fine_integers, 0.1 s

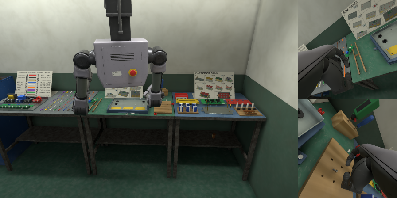R 514 -364 833, -6 -37 -93, 91 -40 11, 8, tips 16 30 108, 22 63 110, 5 43 74, -11 40 66, -27 38 59. L 459 308 1007, 0 0 -100, -100 0 0, 6, tips 16 -31 108, 22 -61 109, 5 -43 74, -11 -40 66, -27 -38 60. Base. Camera -1112 30 1599, 90 -15 -40, -17 -99 -1
51397,-36352,83255,23860,15176,-3644,803,1574,2994,10808,2229,6257,10987,500,4336,7377,-1130,4001,6598,-2708,3776,5915,45872,30846,100690,-22159,22263,-10,613,1568,-3125,10806,2218,-6129,10945,500,-4347,7411,-1130,-3991,6562,-2704,-3759,5952,0,0,0

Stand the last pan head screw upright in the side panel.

51185,-36340,83271,24810,16108,-2379,807,1582,3000,10808,2250,6225,10989,500,4337,7387,-1140,3963,6565,-2722,3757,5901,45890,30848,100698,-22156,22255,-1,597,1576,-3191,10806,2218,-6054,10941,500,-4342,7386,-1134,-3990,6571,-2726,-3729,5885,4,0,0
